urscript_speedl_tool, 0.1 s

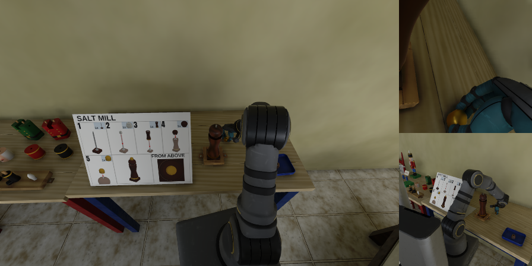R 139 629 534, 0 100 0, -61 0 79, 18, tips 13 24 104, 20 55 105, 5 54 105. Base. Camera 1446, 0 74 67, 100 0 0

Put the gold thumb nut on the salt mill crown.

speedl(in_tool([0.001, 0.000, -0.073, 0.03, 0.02, -0.35]), a=5)
rq_move(244)
set_thumb([0.000, 0.000, 0.000])
set_index([0.000, 0.000, 0.000])
set_middle([0.000, 0.000, 0.000])
set_base([0.000, 0.000, 0.00])
